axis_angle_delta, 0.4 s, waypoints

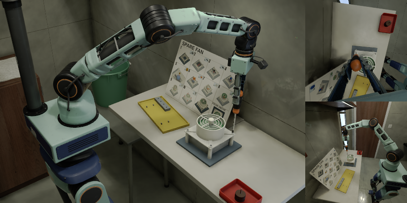R 572 -286 252, 0 -1 -100, -93 -38 0, 29. Base. Camera -381 -992 955, 51 67 -54, 80 -61 0

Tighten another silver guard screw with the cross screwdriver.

position: 0.1 0.0 -0.2; rotation: 0.01 0.00 -1.00 53.3; gripper: 0.1
base: 0.0 0.0 0.0
